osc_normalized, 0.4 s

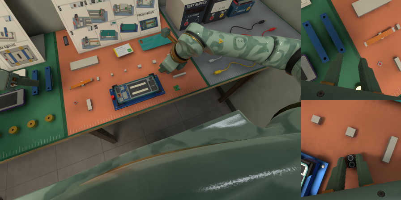R 468 -202 17, 36 22 -91, 55 -84 1, 20. L 506 263 114, 32 -27 -91, -64 -77 0, 30. Base. Camera 150 -21 480, 38 -15 -91, -36 -93 0

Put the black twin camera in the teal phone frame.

[0.003, 0.000, 0.041, 0.000, 0.000, 0.000, 0.83, 0.000, 0.000, 0.000, 0.000, 0.000, 0.000, 0.46, 0.000, 0.000, 0.000]
